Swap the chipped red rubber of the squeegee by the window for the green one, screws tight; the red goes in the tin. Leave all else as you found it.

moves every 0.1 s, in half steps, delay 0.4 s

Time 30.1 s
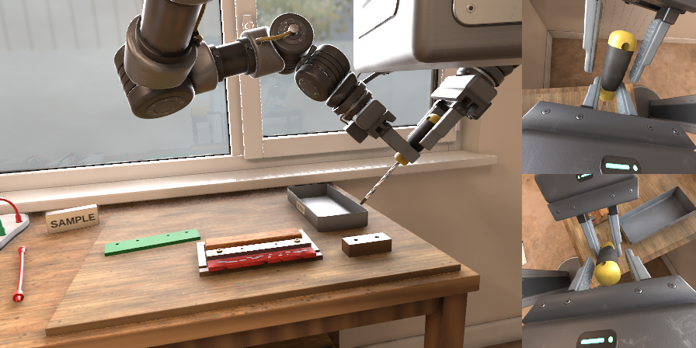C513 R569526414435576504506500600056e670486393 L567532414572570495494500400028e460493397

R500498500500500500460
R500498500
hold
hold
B500500503
B500500512
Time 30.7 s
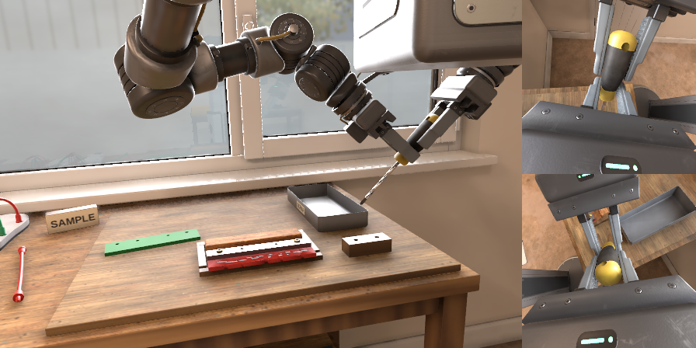C513 R569526414435576504506500600033e670486393 L567532414572570496494500400028e460493397

B500500525
L496500498 B500500539
B500500549
R496500500500500500500 B500500558
B500500567
L499500498 B500500572
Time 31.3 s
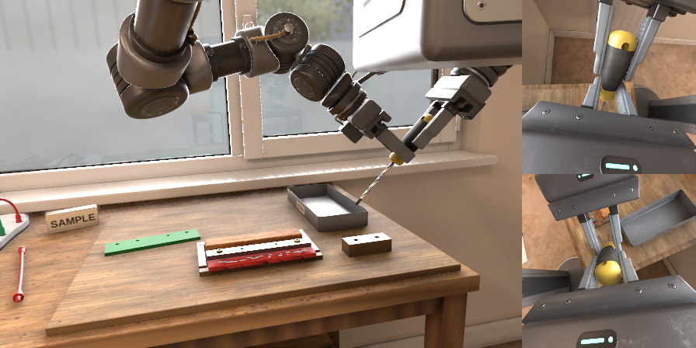C513 R565526414435576502503500600033e667486397 L563532414572570498498500400028e457493394

B500500574
R498498501 B500500576
B500500573
B500500568
B500500563
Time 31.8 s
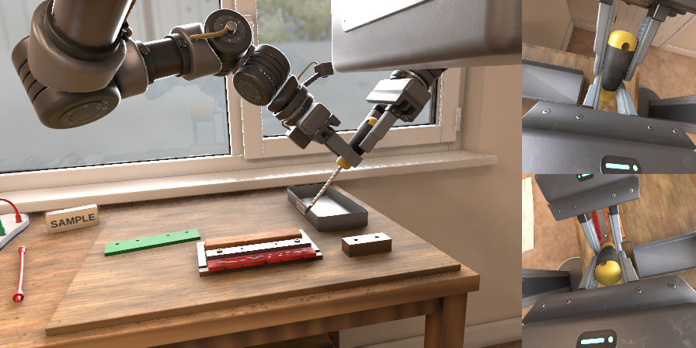C513 R539526411437576487480500598033e642486417 L537532411570570514521499402028e439493367

B500500554
B500500544
R503498501 B500500532
L504500500 B500500520
R504498502
